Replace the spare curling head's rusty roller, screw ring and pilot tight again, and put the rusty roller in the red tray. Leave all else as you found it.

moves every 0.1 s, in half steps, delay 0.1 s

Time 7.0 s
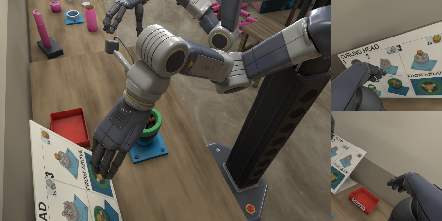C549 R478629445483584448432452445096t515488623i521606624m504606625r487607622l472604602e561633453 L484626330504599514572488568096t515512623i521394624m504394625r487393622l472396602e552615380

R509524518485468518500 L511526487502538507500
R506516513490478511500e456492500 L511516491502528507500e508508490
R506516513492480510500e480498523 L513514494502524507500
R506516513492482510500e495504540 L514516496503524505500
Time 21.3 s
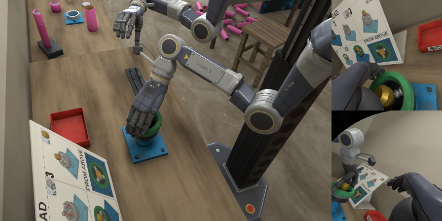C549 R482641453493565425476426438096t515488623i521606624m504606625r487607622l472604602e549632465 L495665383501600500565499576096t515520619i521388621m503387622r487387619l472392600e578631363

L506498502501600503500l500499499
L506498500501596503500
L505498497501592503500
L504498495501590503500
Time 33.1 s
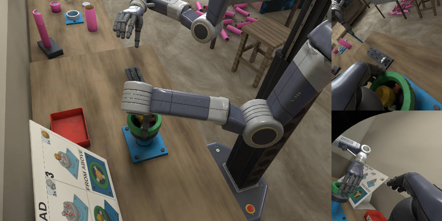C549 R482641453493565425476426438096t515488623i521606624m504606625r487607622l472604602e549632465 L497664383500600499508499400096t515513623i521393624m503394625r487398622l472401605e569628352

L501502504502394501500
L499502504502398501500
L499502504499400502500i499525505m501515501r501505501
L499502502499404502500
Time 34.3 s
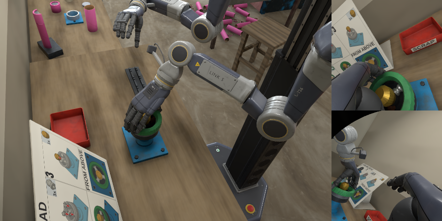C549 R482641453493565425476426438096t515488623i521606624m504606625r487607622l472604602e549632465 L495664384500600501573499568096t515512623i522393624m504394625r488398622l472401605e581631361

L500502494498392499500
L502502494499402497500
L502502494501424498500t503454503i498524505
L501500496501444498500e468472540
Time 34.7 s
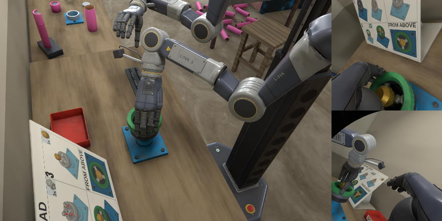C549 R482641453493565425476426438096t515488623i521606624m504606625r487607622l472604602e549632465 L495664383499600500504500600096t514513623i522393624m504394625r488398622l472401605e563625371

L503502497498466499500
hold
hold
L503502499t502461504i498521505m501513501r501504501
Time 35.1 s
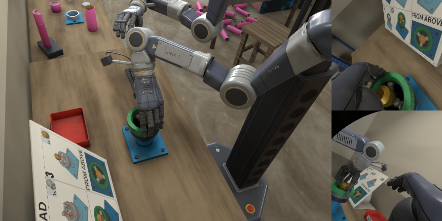C549 R482641453493565425476426438096t515488623i521606624m504606625r487607622l472604602e549631465 L495664382499600500476500597096t515512623i521393624m503394625r487398622l472401605e559621377

Lt500484504i499508503m500505501r500502500
Lt500501500i500499500m500499500r500499500
Lt500502499i500498499m500498500r500498500l500498499
L503502499501502498500t500502498i500495497m500497498r500497500l500497499
L502500501501506498500t500503498i500496497m500496498r500496499l500496498
L504500501500524500500t500504498i500493496m500495497r500492497l500494496
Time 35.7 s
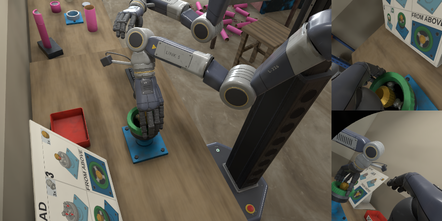C549 R482641453493565425476426438096t515488623i521606624m504606625r487607622l472604602e549631465 L495664382500600500477500597096t515516622i521391623m503392625r487396622l472399604e559621377

L504500501502546501500t500503498i500493495r500492497l500494496
L504500501502574501500i501492495m501498499l500494496
L503500503499596502500t500499500i501494495
L505498504499606502500i500498498
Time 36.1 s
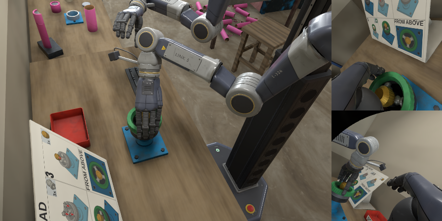C549 R482641453493565425476426438096t515488623i521606624m504606625r487607622l472604602e549631465 L495664383500600501510499599096t515519619i521387621m503388622r487388619l473396602e565625372

L506498502500606500500i500503501
L506500502500606500500i500504502
L506500502499606502500t500501500i500504502
L506498502499602502500l499497498
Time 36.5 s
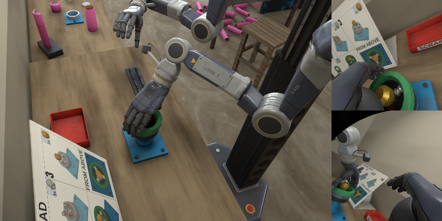C549 R482641453493565425476426438096t515488623i521606624m504606625r487607622l472604602e549631465 L496664384501600500578499562096t515518620i521386620m504387622r487387619l473394601e583632361

L504498499501596503500
L503500497502592501500l499496497
L504500495500590500500
L503498497501590503500
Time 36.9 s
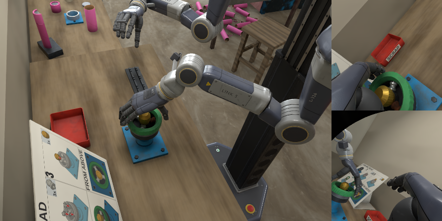C549 R482641453493565425476426438096t515488623i521606624m504606625r487607622l472604602e549631465 L496664384501600500600499493096t515519620i521388621m504387622r487387619l472392600e594633358

L503498497502594501500
L506500496500598500500l499497498
L504500495500602500500
L504500495501606498500e409482488
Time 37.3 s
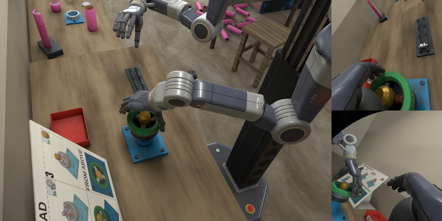C549 R482641453493565425476426438096t515488623i521606624m504606625r487607622l472604602e549631465 L497664383500600499571500430096t515519620i521388621m504387622r487387619l472392599e587632358

L504498495501608498500l500500499
L503498497503608499500l501501500
L502498494501608498500
L502498494500608500500
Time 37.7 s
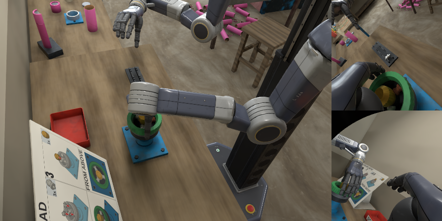C549 R482641453493565425476426438096t515488623i521606624m504606625r487607622l472604602e549631465 L497664383499600500499500400096t515519620i521388621m504387622r487387619l472390598e568627354

L501498496500608500500
L499498496500608500500
L499498496500606500500
L499498497500602500500
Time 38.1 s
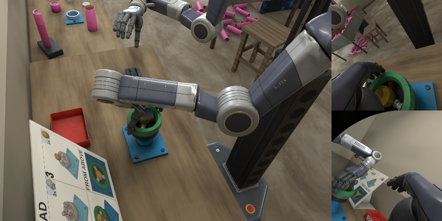C549 R482641453493565425476426438096t515488623i521606624m504606625r487607622l472604602e549631465 L497664382500600500427500432096t515519620i521388621m504387622r487387619l472390598e548616353

L501498498500586500500e454454516
L501498498500562500500e469466504
L501498498500532500500
hold
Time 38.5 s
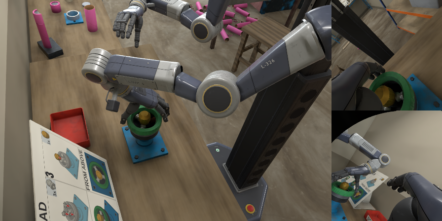C549 R482641453493565425476426438096t515488623i521606624m504606625r487607622l472604602e549631465 L496664382500600500401500489096t515519620i521388621m504387622r487387619l472390598e538606356

hold
hold
Lt500495503i500505503m500505503r500507503l500505504
Lt500487505i500512505m500512504r500513503l500510507
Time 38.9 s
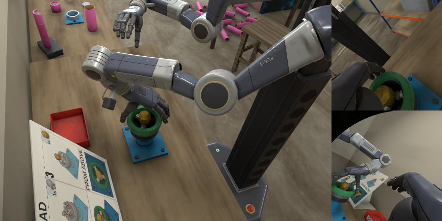C549 R482641453493565425476426438096t515488623i521606624m504606625r487607622l472604602e549632465 L496664382500600500400500494096t515519620i521388621m504387622r487387619l472390598e538605356

Lt500492503i500505502m500504501r500506502l500505504
Lt500489503i500506502m500502500r500503501l500504502
L503500499t500474504i499512503m500504500
L504498499499496502500t501459503i499521504m500510501
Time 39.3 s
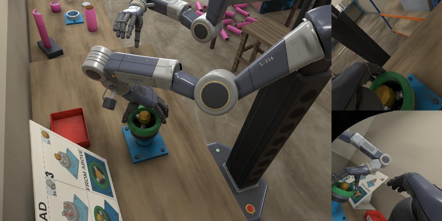C549 R482641453493565425476426438096t515488623i521606624m504606625r487607622l472604602e549631465 L496664382500600500400500493096t515513622i522392623m504393624r487395622l472398603e538605356

L506498500500478500500t501459502i499523504m500511501
L508500501500454500500t501456503i499527506m500517502r500504500l500502501
L508500501500426500500t501457503r500506500l500503502
L510500501502404501500t501457503r501505501
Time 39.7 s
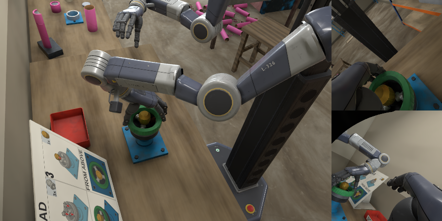C549 R482641453493565425476426438096t515488623i521606624m504606625r487607622l472604602e549631464 L496664382499600500405499470096t515511623i522393623m504393624r487397622l472399604e540607354

L508502503502392501500m500515501r501505501
L508502503501390498500t501454503i498527505m500514501
L505502504500390500500
L505502504500392500500
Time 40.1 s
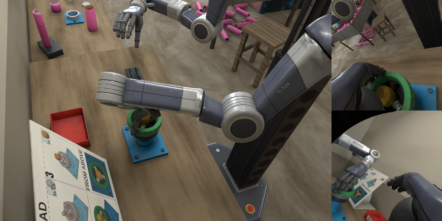C549 R482641453493565425476426438096t515488623i521606624m504606625r487607622l472604602e549631465 L497664382500600500454500411096t515513623i522393624m504394625r487398622l472401605e553619350

L505500504502392501500
L503500505502390501500
L503500505500390500500
L501500504500392500500
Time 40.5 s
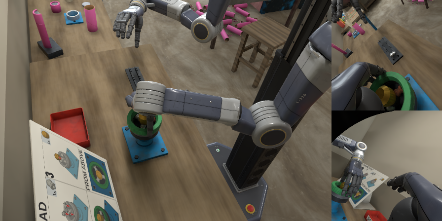C549 R482641453493565425476426438096t515488623i521606624m504606625r487607622l472604602e549631465 L497663383500600500533500406096t515513623i522394624m504395625r487398622l472401605e573629353

L501500504501392503500
L499500502501396503500
L499500502500402500500
L499500502500406500500
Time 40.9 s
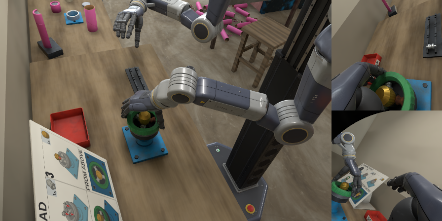C549 R482641453493565425476426438096t515488623i521606624m504606625r487607622l472604602e549631465 L497663384501600500590499456096t515513623i522393624m504394625r487398622l472401605e591633358

L499500502499408502500
L498500499499406502500i497526505m501514501
L498500499500404500500
L498500499500398500500
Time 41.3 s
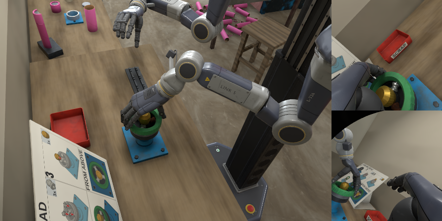C549 R482641453493565425476426438096t515488623i521606624m504606625r487607622l472604602e549631465 L496663384500600501597500524096t515513623i522393624m504394625r487398622l472401605e592633358

L499500497500392500500
L499498496500392500500
L499498496498392499500
L500498494498390499500
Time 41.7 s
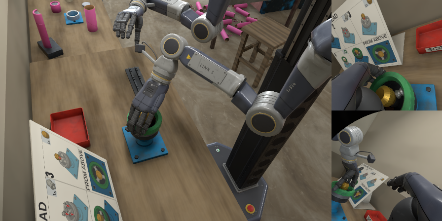C549 R482641453493565425476426438096t515488623i521606624m504606625r487607622l472604602e549631465 L495663383500600501552500586096t515512623i521393624m504394625r487398622l472401605e576630363

L502498494500398500500
L501498496500422500500
L501496496501442498500e469472549
L503496497501464498500e490482549
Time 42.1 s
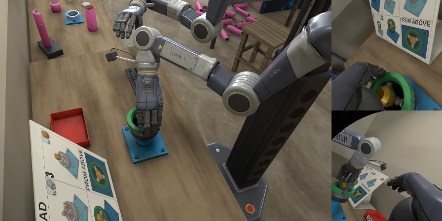C549 R482641453493565425475426438096t515488623i521606624m504606625r487607622l472604602e549631465 L495663383499600500488500599096t515512623i521393624m504394625r487398622l472401605e561623373

L504494499500486500500
L503492499e503496516
L503490497e504496514
L503492499500500500500e501496509
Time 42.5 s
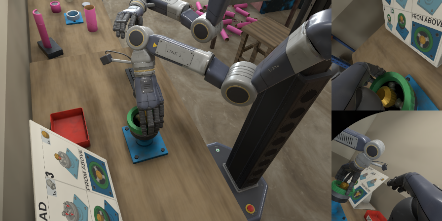C549 R482641453493565425476426438096t515488623i521606624m504606625r487607622l472604602e549631464 L495662382500600500477500597096t515512623i521393624m504394625r487398622l472401605e560621380

hold
hold
L503494499500502500500
L503482499500516500500
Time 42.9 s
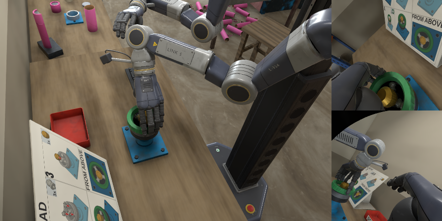C549 R482641453493565425476426438096t515488623i521606624m504606625r487607622l472604602e549631465 L495662382500600500477500597096t515512623i521393624m504394625r487398622l472401605e561621381

L504468499500534500500
L504454501500554500500
L503444499499570502500t500455503m502515501r502505501
L504450489499580502500
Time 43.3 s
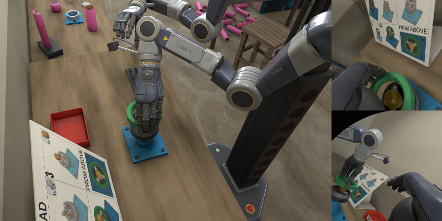C549 R482641453493565425476426438096t515488623i521606624m504606625r487607622l472604602e549631465 L495654383500600500508500600096t515512623i521393624m504394625r487398622l472401605e564623378

L503464473500586500500
L493480453500588500500
L484494440500588500500
L484502435500588500500
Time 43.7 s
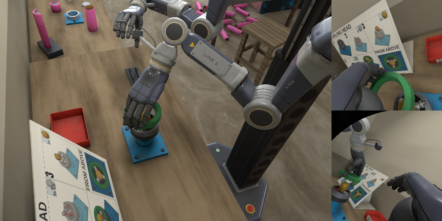C549 R482641453493565425476426438096t515488623i521606624m504606625r487607622l472604602e549631465 L494648376500600501566499575096t515512623i522393624m504394625r487398622l472401605e575629367

L486502434499588502500
L494500437499588502500
L505504441499586502500
L524516443499582502500
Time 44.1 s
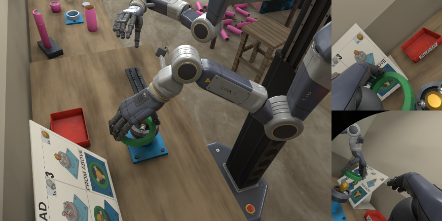C549 R482641453493565425476426438096t515488623i521606624m504606625r487607622l472604602e549631465 L491649362501600500598499518096t515512623i522393624m504394625r487398622l472401605e586632361

L542530444499574502500
L560552448499560502500
L568574453500548500500
L554590463500542500500
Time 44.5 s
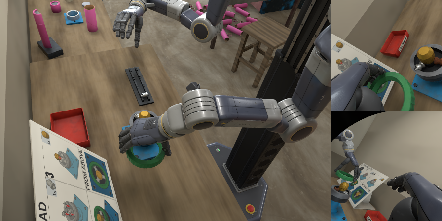C549 R482641453493565425476426438096t515488623i521606624m504606625r487607622l472604602e549631465 L501658351500600500595500468096t515512623i522393624m504394625r487398622l472401605e592633360

L531598477500538500500
L513596487500534500500
L504588495500530500500
L503568499499522502500
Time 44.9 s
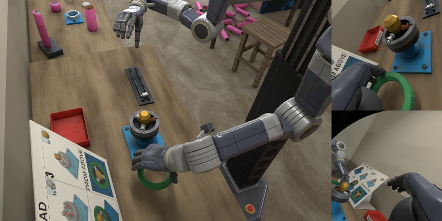C549 R482641453493565425476426438096t515488623i521606624m504606625r487607622l472604602e549631465 L507679346500600501582500443096t515512623i522393624m504394625r487398622l472401605e596633361

L504548501497514501500
L502534501
L502524501500502500500
L503512499
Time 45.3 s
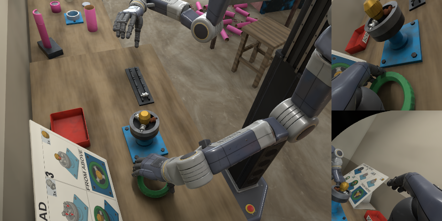C549 R482641453493565425476426438096t515488623i521606624m504606625r487607622l472604602e549631465 L507690346500600500577500436096t515512623i522393624m504394625r487398622l472401605e593633360

hold
hold
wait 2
Ri501500500r500492501l500499501
Ri502500500m501500500r500462496l502480507
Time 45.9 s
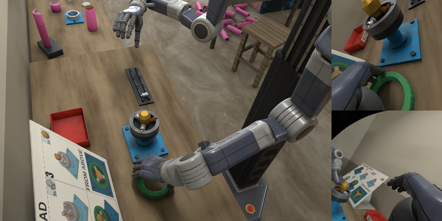C549 R482641453493565425476426438096t515488623i521606624m504606625r487607622l472604602e549631465 L507690346500600500577500436096t515512623i522393624m504394625r487398622l472401605e593633360

Rm502500500r502437471l505448499
Ri502500500r502445450l507437472
Rr502471450l505457453
Rr501494474l502484460 Lt499456503i497526505r502506501
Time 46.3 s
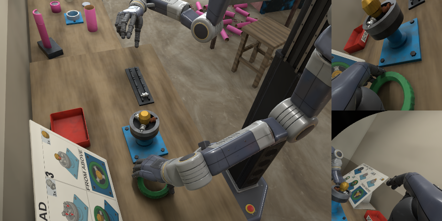C549 R482641453493565425476426438096t515488623i523605624m506606625r489541585l478544591e549631465 L507690346500600500577500436096t515512623i522393624m504394625r487398622l472401605e593633360

Rl500499483
Rr501500498l501500497
Rt500508501i500489501m500492500r500501496l501501497 L502502501t499478504i498513503m501507501r501503501
Rt500512501i500485501m500488500 Lt501500500i501500500m500500501r499500500
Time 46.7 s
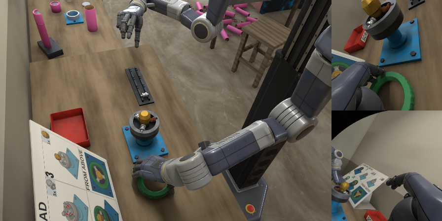C549 R482641453493565425476426438096t515488623i524605624m506606625r490540569l479538563e549631465 L507690346500600500577500436096t515513623i521393624m504394625r487398622l472401605e593633360

Rt500512501i500486500m500488500r500500498 Lt500501499i500498499m500498500r500498500l500498499
Rt500512500i500489500m500488500l500500499 Lt500503499i500497499m500497499r500497500l500497498
Rt500513500i500495500m500488500 Lt500503498i500497498m500496498r501496500l500495497
Rt500506500i500494500m500489500 L503498499t500508496i500493495m500492495r500489495l500493496
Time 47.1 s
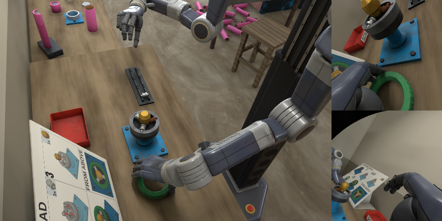C549 R482641453493565425476426438071t515503624i524587625m506591625r490540566l479539560e549631465 L507691346500600500577500436096t515516622i522390622m504392625r487396622l472399604e593633360

Rt500505500i500495500m500495500 Lt500510493i499493494m500489492r501489493l500488492
Rt500503500i500498500 Lt500509494i499492493m500490493
Rt500514499i500495500m500495499r500500498l500500498 Lt498505496i500493495r500491494
Rt500502500i500498500m500498500r500501500l500500499 Lt500502499i500496498l500496496
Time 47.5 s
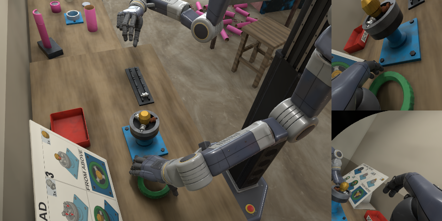C549 R482641453493565425476426438058t515510624i524583625m506583625r490540566l479539560e549631465 L507691346500600500577500436096t515526615i521382616m504380617r488384616l472388597e593633360

Rt501510499i500493499m500493499r500500498l500500498 Lt500501499l500496496
Rt500495500i500501500m501501500r500500501l500500501
Ri500502500
hold
hold
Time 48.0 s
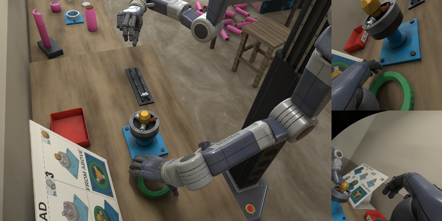C549 R482641453493565425476426438050t515515624i524580625m506580625r490540565l478539559e549631465 L507691346500600500577500436096t515526614i521379615m504379616r487379612l473387596e593633360

hold
L502488501
L502466501
R504500489504498501500 L502442501l499496497
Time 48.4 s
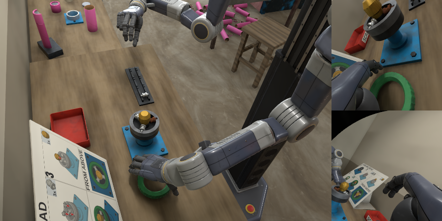C549 R482641453493565425476426438054t515512624i524581625m507581625r490540566l478539560e549631465 L507689346500600500577500436096t515526614i521379615m504379616r487379612l473387596e593633360

R508502469510496501500 L503420499
R512502447518492502500 L509408492505500504500
R517504425524488504500 L518404479511498510500l499497498
R520506410530484504500 L533412458525498519500
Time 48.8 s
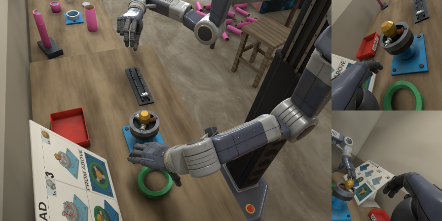C549 R483642445495573431479432429054t515512624i524581625m507581625r490540566l478539560e552632463 L508671345497600502577504436096t515526614i521379615m504379616r487379612l472384593e593633360

R520506401532484505500 L551428437539498530500
R522506398534484505500 L562440424546496539500
R522506396534484505500 L562444422549494542500
R522506396534482505500 L559446425547494541500
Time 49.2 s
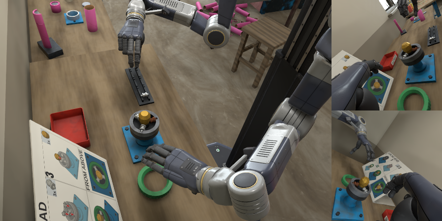C549 R488645424500588452491452413054t515512624i524581625m507581625r490540566l478539560e557632460 L517655333474592529573539444096t515526614i521379615m504379616r487379612l471382592e593633360

R522508398534482505500 L555450432542496537500
R522510398534484505500 L544460443534496530500e473496461
R522510398534484505500 L531470458526498523500e501498460
R520508403532484505500 L521482475516498514500e517500470
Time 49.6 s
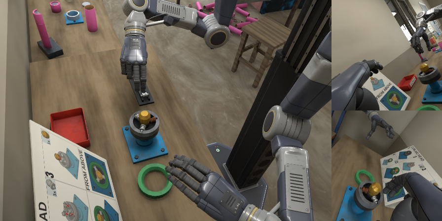C549 R492647402502597477505477403054t515512624i524581625m507581625r490540566l478539560e555632460 L527645320451570551561570462096t515526614i521379615m504379616r487379612l471382592e586632354

R519506413528486505500 L512492489e511500487
R517506430522488503500 L504498499502500501500e503500497
R513506449516492503500
R506504470510496501500
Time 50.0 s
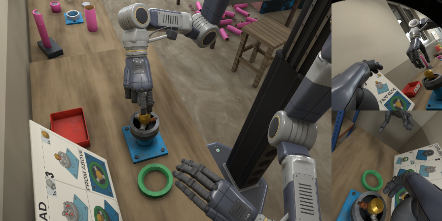C549 R496649385501600497515497401054t515512624i524581625m507581625r490540566l478539560e543630457 L529643318448565555558574466096t515526614i521379615m504379616r487379612l471382592e588632350

R504500489
hold
hold
hold
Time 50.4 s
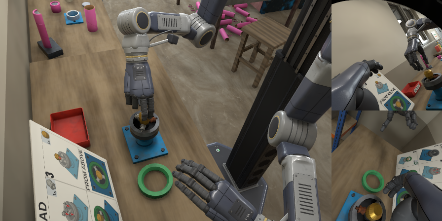C549 R496649382500600500516500401054t515512624i524581625m507581625r490540566l478539560e539629455 L529643318448565555558574466096t515526614i521379615m504379616r487379612l471382592e588632350

hold
hold
R499500504 L501500504
hold
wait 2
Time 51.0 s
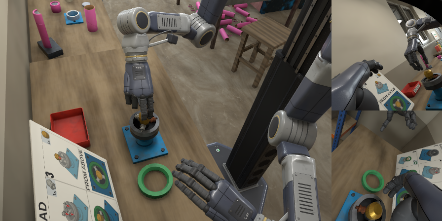C549 R496650383500600500516500401054t515512624i524581625m507581625r490540566l478539560e540629455 L529643318448565555558574466096t515526614i521379615m504379616r487379612l471382592e589632350

R502508501499514502500t500502500i500499500
R502520501499528502500t500511500i500495500m499496500r500500499l501500499
R503526503500534500500t500504500i500497500m500497500r499500500l501500500
R501526503500536500500t500508500i500496500m500496500r500500499 L501498503
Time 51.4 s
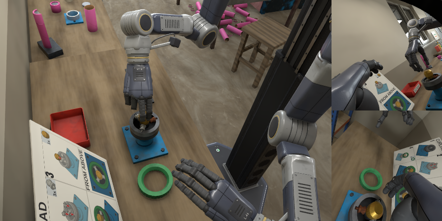C549 R496652382500600500506500400051t515515624i524580625m507581625r490540566l478539560e543630456 L529643318448565555558574466096t515526614i521379615m504379616r487379612l471382592e589632350

R501526503500538500500t501517497i499490499m500491499r500500498l500500498
R501526503500538500500t500498500i500499500m500499500r500500501l500500501
R502524501499534502500r500500501l500500501
R502524501499532502500t500489502m500504501l500500501
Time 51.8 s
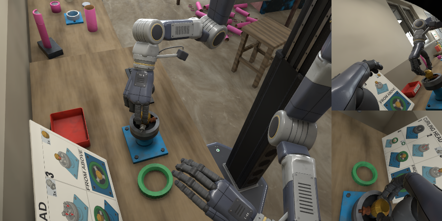C549 R496657383500600500478500402031t515526623i523572625m506573624r490540565l479539558e552632458 L529643318448565555558574466096t515526614i521379615m504379616r487379612l471382592e589632350

R502514501500538500500t500494501
R502504501500548500500t500498500
R502498501500566500500t500501500
R503498503500584500500
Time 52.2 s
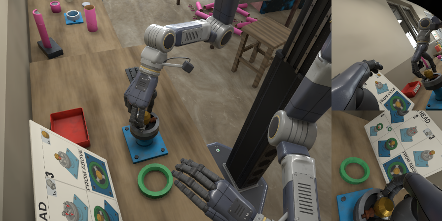C549 R496661383500600500450500413046t515515625i524577625m506577625r490540566l479539559e558633460 L528643318448565555558574466096t515526614i521379615m504379616r487379612l471382592e589632350

R503498503499590502500t500501500
R502500501499592502500
R500500500500596500500
R500500500500600500500
